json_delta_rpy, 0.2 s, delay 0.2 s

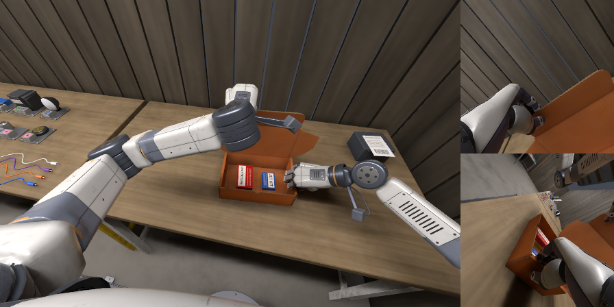R 486 -140 60, 30 21 -93, -5 98 21, 5, tips 15 34 124, 20 54 125, 4 55 125, -12 57 121, -28 53 110. L 567 39 287, 55 3 -83, -83 -4 -56, 0, tips 15 -36 125, 21 -49 125, 4 -51 124, -13 -51 122, -29 -53 110. Base. Camera 127 13 591, 66 11 -74, 17 -99 0

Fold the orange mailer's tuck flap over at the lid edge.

{"right": {"grip": 0.00}, "left": {"position": {"x": -9.8, "y": -0.9, "z": -11.1}, "rotation": {"roll": 0.6, "pitch": -7.6, "yaw": 0.0}}}
